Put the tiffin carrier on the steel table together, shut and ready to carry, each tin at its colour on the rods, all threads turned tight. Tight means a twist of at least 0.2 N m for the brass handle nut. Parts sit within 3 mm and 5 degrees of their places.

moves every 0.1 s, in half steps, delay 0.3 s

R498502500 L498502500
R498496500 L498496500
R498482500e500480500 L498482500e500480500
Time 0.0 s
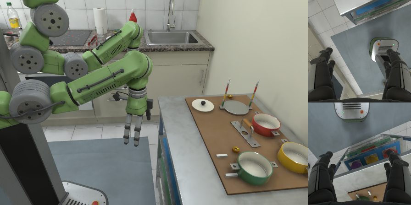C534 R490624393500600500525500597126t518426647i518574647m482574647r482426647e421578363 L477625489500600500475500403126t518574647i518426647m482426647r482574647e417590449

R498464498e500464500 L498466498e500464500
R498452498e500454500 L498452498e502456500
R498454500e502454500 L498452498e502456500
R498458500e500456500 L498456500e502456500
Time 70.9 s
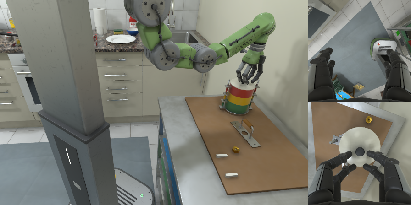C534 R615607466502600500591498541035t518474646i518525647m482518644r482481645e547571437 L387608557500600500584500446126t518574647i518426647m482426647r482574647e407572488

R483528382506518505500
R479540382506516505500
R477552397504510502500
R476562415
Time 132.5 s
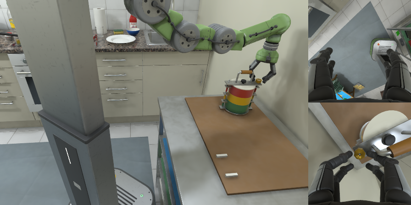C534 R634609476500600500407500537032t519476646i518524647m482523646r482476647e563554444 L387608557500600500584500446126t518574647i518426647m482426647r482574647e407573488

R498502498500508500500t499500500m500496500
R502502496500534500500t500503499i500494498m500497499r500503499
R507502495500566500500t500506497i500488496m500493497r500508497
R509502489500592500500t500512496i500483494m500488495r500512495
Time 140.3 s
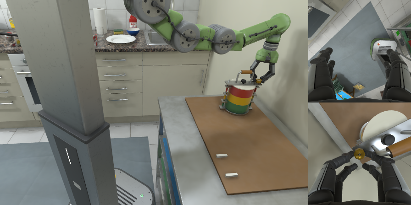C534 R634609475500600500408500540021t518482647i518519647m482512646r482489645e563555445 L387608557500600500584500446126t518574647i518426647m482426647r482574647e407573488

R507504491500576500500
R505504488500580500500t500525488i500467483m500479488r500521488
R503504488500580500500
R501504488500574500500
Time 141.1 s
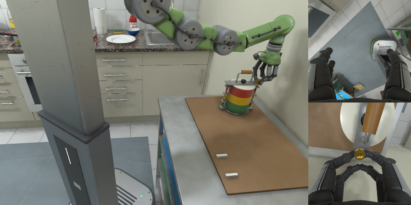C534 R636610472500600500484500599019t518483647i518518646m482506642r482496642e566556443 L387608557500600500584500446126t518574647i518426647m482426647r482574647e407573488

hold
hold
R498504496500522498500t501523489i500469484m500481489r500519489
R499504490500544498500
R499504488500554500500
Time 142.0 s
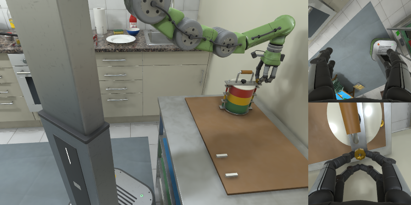C534 R636610470500600500520500598019t518484647i518519646m482506643r482496643e565558442 L387608557500600500584500446126t518574647i518426647m482426647r482574647e407573488

hold
hold
R500500498t501512496i500483494m500490495r500510495
R500498498t500499500i500499500m500499500r500501500
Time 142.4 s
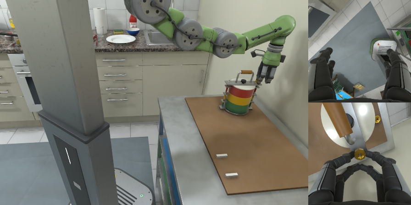C534 R636610470500600500529500596019t518484647i518519646m482506643r482496643e565558442 L387608557500600500584500446126t518574647i518426647m482426647r482574647e407573488

R500498498i500501500m500501500r500499500
R500498498500498498500t500499500i500501500m500501500r500499500
Rt500499500i500501500m500502500r500498500
R498498498t500498500i500502500m500502500r500498500
R498490498t500493499i500506499m500510501r500488501
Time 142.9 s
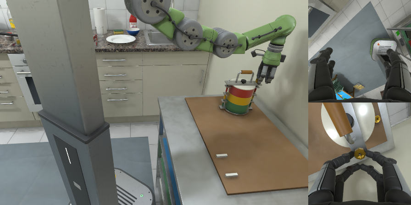C534 R636609470500600500529500596024t517481647i518521647m482508643r482494643e565558442 L387608557500600500584500446126t518574647i518426647m482426647r482574647e407573488

R498482498t501495499i500506499m500512502r500486502
R498470500i500503500m500512503r500487503
R498466500t501500500i500499500r500492502
R498476500i500497500m500504501
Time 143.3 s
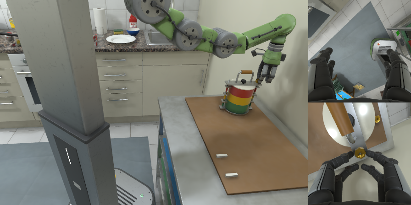C534 R636607469500600500528500596034t518476646i518526646m482515644r482485644e565557442 L387608557500600500584500446126t518574647i518426647m482426647r482574647e407573488

Rr500497501
R498500498m500502500
hold
R498498498
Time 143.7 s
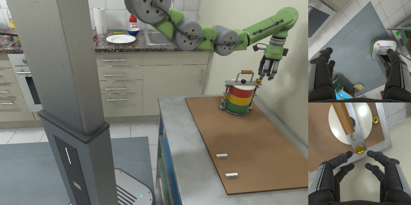C534 R636602470500600500528500596032t519476646i518525647m482523646r482477647e566555442 L387608557500600500584500446126t518574647i518426647m482426647r482574647e407573488

R498480502
R495460508500504500500
R490452521502510500500
R485460537500518500500
R478476560500528500500
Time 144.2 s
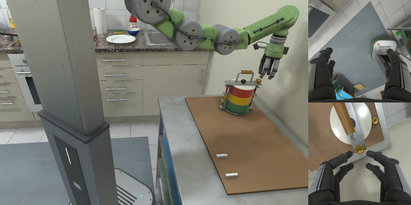C534 R636599470500600500529500596032t519476646i518524647m482524646r482476647e566555442 L387608557500600500584500446126t518574647i518426647m482426647r482574647e407573488

R468498581500540502500
R458522587500550502500
R450544582500556500500
R442566567500560500500
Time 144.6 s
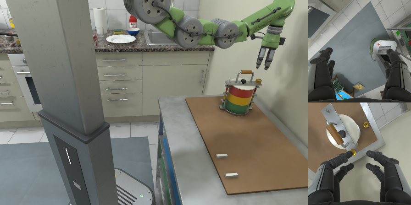C534 R633592480500600500544500590032t519476646i518524647m482524646r482476647e565550447 L387608557500600500584500446126t518574647i518426647m482426647r482574647e407573488

R437580550502562500500
R440596537502556500500
R451604526500546500500
R466610517500534500500
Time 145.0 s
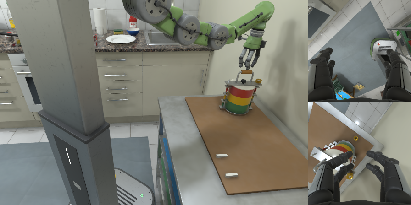C534 R620605498499600500580501559032t519476646i518524647m482524646r482476647e558559456 L387608557500600500584500446126t518574647i518426647m482426647r482574647e407573488

R479606510502520498500
R490588503502510498500
R496564498
R500538498
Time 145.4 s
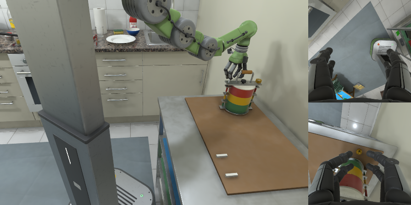C534 R612628503499600500593501537032t519476646i518524647m482524646r482476647e551569456 L387608557500600500584500446126t518574647i518426647m482426647r482574647e407573488

R500522498
hold
hold
hold
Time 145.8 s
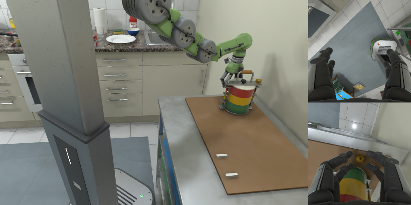C534 R612637503500600500594500535032t519476646i518524647m482524646r482476647e551569456 L387608557500600500584500446126t518574647i518426647m482426647r482574647e407573488

hold
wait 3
R500522496e502514500
R501542492
R501552492
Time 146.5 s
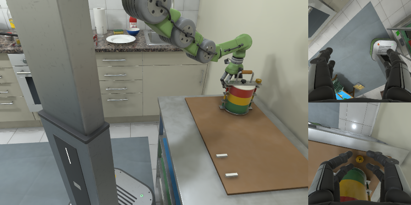C534 R612638503500600500593500536032t519476646i518524647m482524646r482476647e551570456 L387608557500600500584500446126t518574647i518426647m482426647r482574647e407573488

R502544496500500500500
R500534498
R498520498
hold
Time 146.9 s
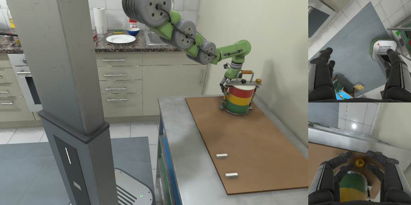C534 R612647502499600500593501536032t519476646i518524647m482524646r482476647e552570456 L387608557500600500584500446126t518574647i518426647m482426647r482574647e407573488

R498504498
R500502500
hold
hold
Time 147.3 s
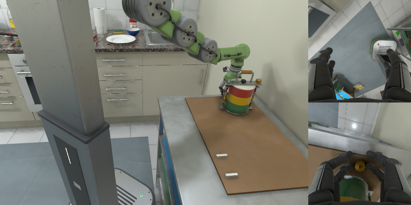C534 R612649502500600500593500536032t519476646i518524647m482524646r482476647e552569457 L387608557500600500584500446126t518574647i518426647m482426647r482574647e407573488

Rt500502500i500497500m500498500r500503500
Rt500504500i500495500m500496500r500506500
Rt500504500m500496500
Rt500504500i500495500m500496500r500506500
Rt500504500i500495500m500496500
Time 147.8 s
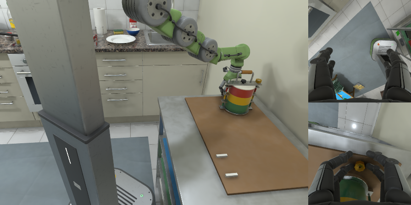C534 R612650502500600500593500536030t519477646i518523646m482523646r482477647e553569457 L387608557500600500584500446126t518574647i518426647m482426647r482574647e407573488

Rt500504500m500501500r500501499
Rt500501500i500497499m500496499r500505498
Rt500504498i500492497m500490497r500512496
Rt500509496i500486494m500482494r500519493
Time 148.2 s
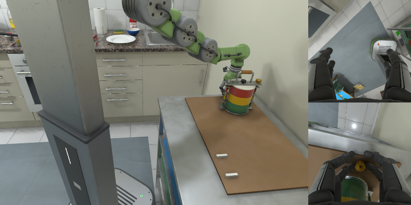C534 R612650502500600500593500536019t519482646i518517647m482521647r482481647e553569457 L387608557500600500584500446126t518574647i518426647m482426647r482574647e407573488

Rt500511495i500485493m500479492r500521491
Rt500507497
Ri500495498m500480492
R500496498t500496501i500505502m500489496r500510496
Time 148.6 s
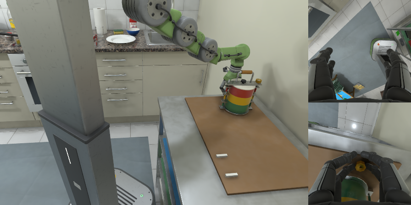C534 R612650502500600500593500536000t519491643i518505642m482520647r482484646e553569457 L387608557500600500584500446126t518574647i518426647m482426647r482574647e407573488

R500482498t500492503i500510504m500495499r500504499
R498468498
R498470498t500500501i500501500m500489496r500512496
R498480500t500508497i500489496m500481493r500519492
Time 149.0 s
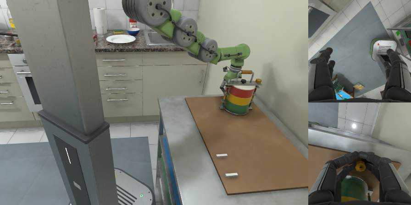C534 R613649502500600500593500536000t519490643i518506642m482520647r482483646e552569457 L387608557500600500584500446126t518574647i518426647m482426647r482574647e407573488

R500490500t500510496i500487494m500479492r500521491
Rt500506497i500491496m500480492
Ri500496498r500519492
R498502498t500496502i500505503m500490497r500510497
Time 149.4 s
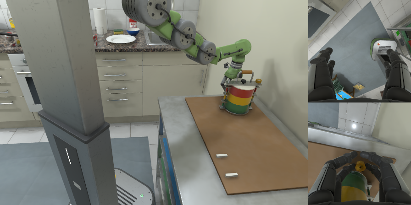C534 R612643502500600500593500536000t519490644i518506642m482520646r482483646e551571456 L387608557500600500584500446126t518574647i518426647m482426647r482574647e407573488

R496498498500498500500t500492503i500510504m500496499r500505499
R490484495500488500500
R481464490500476500500t500499500i500501500m500489496r500511496
R463442485500458500500t500508497i500491496m500482493r500518492
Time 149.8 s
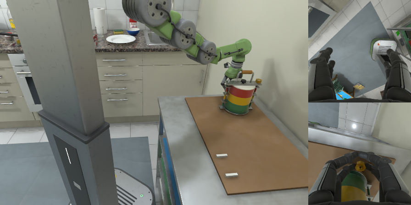C534 R612643502500600500593500536003t519488644i518508643m482520647r482483647e551571456 L387608557500600500584500446126t518574647i518426647m482426647r482574647e407573488

R451420481500444500500t500510496i500487494m500480492r500520491
R446408479500434500500r500520491
R446406479500432502500t500503499i500495498
R455422482500442502500t500496501i500505502m500489496r500510496
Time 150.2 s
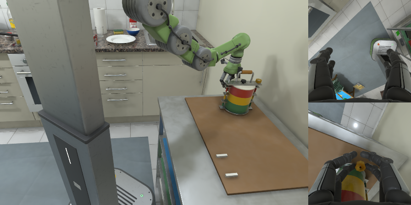C534 R606631499500600500580500561000t519491643i518505641m482520646r482484646e545579452 L387608557500600500584500446126t518574647i518426647m482426647r482574647e407573488

R467440485498452502500t500492503i500510504m500495499r500504499
R471450485498458502500
R472448479498452502500t499500500i500501500m500489496r500512496
R469440469498440502500t500508497i500490496m500481493r500519492
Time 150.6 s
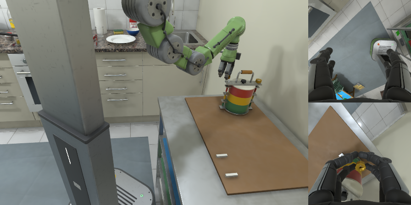C534 R597616496501600501551499586000t519490643i518506642m482520646r482483646e541581450 L387608557500600500584500446126t518574647i518426647m482426647r482574647e407573488

R471440461500434500500t500510496i500487494m500480492r500521491
R478448458500430500500t500506497i500491496
R488462453498430502500t500503499r500520492
R499476448498430502500t500496501i500504502m500489496r500511496
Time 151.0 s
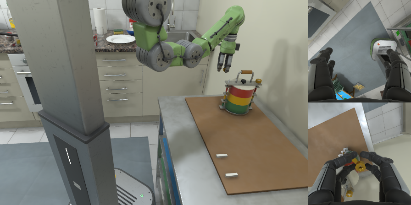C534 R590602490501600501508499600000t518491643i518505641m482520646r482484646e534569445 L387608557500600500584500446126t518574647i518426647m482426647r482574647e407573488

R507488442500430500500t500492503i500510504m500496499r500504499
R514498439500430500500
R515502441500432500500t500500501i500501500m500488496r500511496
R515502447498440500500t500508497i500489496m500481493r500519492
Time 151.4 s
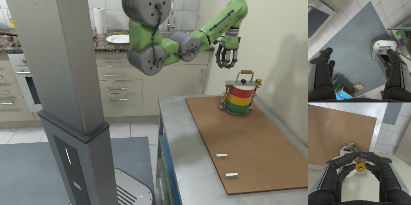C534 R589596479500600500457500590003t518488644i518507643m482521646r482483646e530561438 L387608557500600500584500446126t518574647i518426647m482426647r482574647e407573488

R512510459498452500500t500510496i500487494m500479492r500520491
R507520472500468500500i500491496
R504524482500482500500t500503499i500496498m500481493r500519492
R501522492t500496502i500505503m500490497r500510497
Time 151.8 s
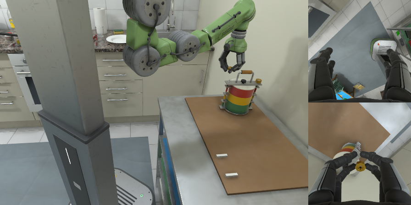C534 R592597468500600500423500564000t518491643i518504641m482520646r482484646e529559433 L387608557500600500584500446126t518574647i518426647m482426647r482574647e407573488

R498514498t500492503i500511504m500496499r500504499
Ri500510504
Rt500500499i500501500m500489497r500511496
Rt500508497i500490496m500482494r500518493
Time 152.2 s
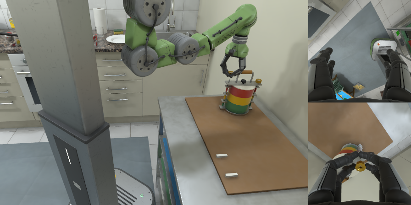C534 R593601466500600500418500557004t518488644i518508643m482520646r482483647e528561432 L387608557500600500584500446126t518574647i518426647m482426647r482574647e407573488

Rt500510496i500487494m500480492r500520491
Rm500480492
Rt500503499i500495498
Rt500496502i500504502m500490497r500510497
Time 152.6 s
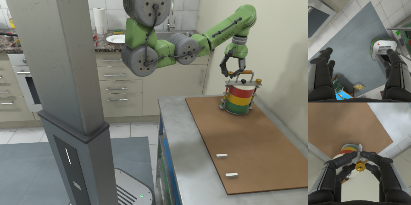C534 R593601466500600500418500557000t518491643i518505642m482520646r482483646e528561432 L387608557500600500584500446126t518574647i518426647m482426647r482574647e407573488

Rt500492503i500510504m500496499r500504499
hold
Rt500499500i500501500m500489496r500511496
R500508498t500507497i500490496m500482494r500518493
R500518496t500510496i500487494m500480492r500520491
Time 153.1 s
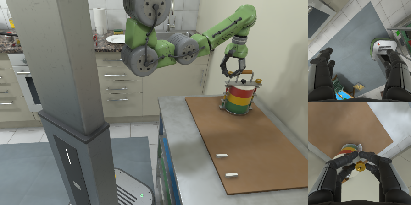C534 R593601466500600500418500557007t518487645i518510644m482520647r482483647e528561432 L387608557500600500584500446126t518574647i518426647m482426647r482574647e407573488

R498522496t500507497
R498516496i500496498
R498510498t500496501i500505502m500489496r500511496
Rt500492503i500510504m500496499r500504499
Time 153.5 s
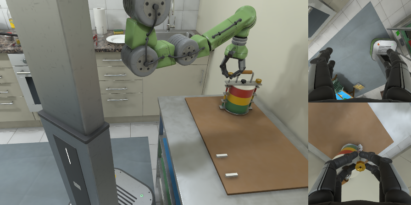C534 R593603466500600500418500557000t518491643i518504641m482520646r482484646e528563431 L387608557500600500584500446126t518574647i518426647m482426647r482574647e407573488

Ri500510504
Rt500500501i500501500m500488496r500511496
R500502498t500508497i500489495m500481493r500519492
Rt500510496i500487494m500480492r500521491
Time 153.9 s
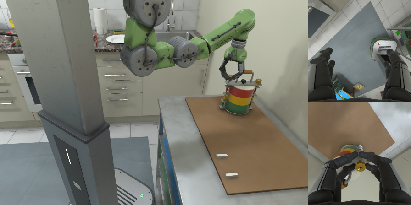C534 R593605466500600500418500557003t518488644i518508643m482520646r482483646e527564431 L387608557500600500584500446126t518574647i518426647m482426647r482574647e407573488

Ri500491496
Rt500503499i500496499r500519492
Rt500496502i500505503m500490497r500510497
Rt500492503i500510504m500496499r500504499
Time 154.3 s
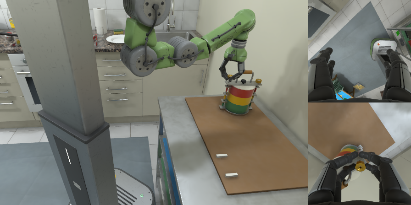C534 R593605466500600500418500557000t518491643i518504641m482520646r482484646e528564431 L387608557500600500584500446126t518574647i518426647m482426647r482574647e407573488

Rt500493502
Rt500500499i500501500m500489497r500512496
Rt500508496i500490495m500481493r500519492
Rt500509496i500487494m500480492r500520491
R498500498500498498500i500491496m500480492
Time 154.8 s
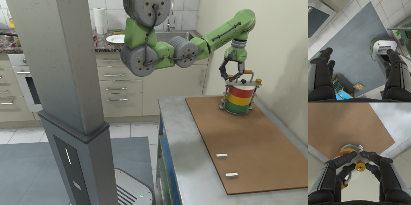C534 R593605466500600500418500557010t518485645i518511644m482521646r482483647e528564431 L387608557500600500584500446126t518574647i518426647m482426647r482574647e407573488

Rt500503499
R498504500t500497502i500505503m500489497r500510497
R498506500t500492504i500510505m500496499r500504499
R500508498t500493503i500510504
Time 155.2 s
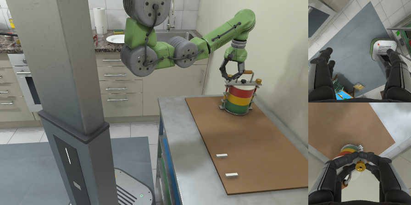C534 R593605466501600500418501557000t518491642i518504641m482520646r482484646e527565431 L387608557500600500584500446126t518574647i518426647m482426647r482574647e407573488

R500510498t500500499i500500499m500488496r500512496
R500512498t500508496i500489495m500481493r500519492
R498514498t500509496i500487494m500479492r500520491
R498516498
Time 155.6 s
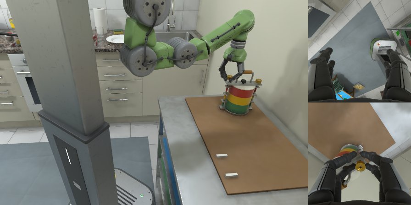C534 R593606466501600500418501557010t518485646i518511645m482521647r482483647e527565431 L387608557500600500584500446126t518574647i518426647m482426647r482574647e407573488

R500500500t500502500i500497499m500481494r500518493
Rt500495502i500507503m500491498r500508498
Rt500493503i500510504m500495499r500504499
hold
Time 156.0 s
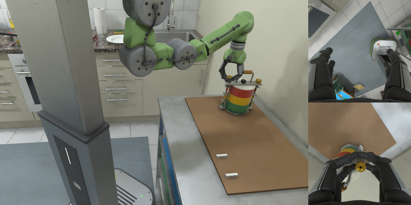C534 R593607465501600500418501557000t518491642i518504641m482520646r482484646e527566431 L387608557500600500584500446126t518574647i518426647m482426647r482574647e407573488

hold
hold
Rt500503499i500496499m500489497r500511497
Rt500508497i500488495m500482493r500518493
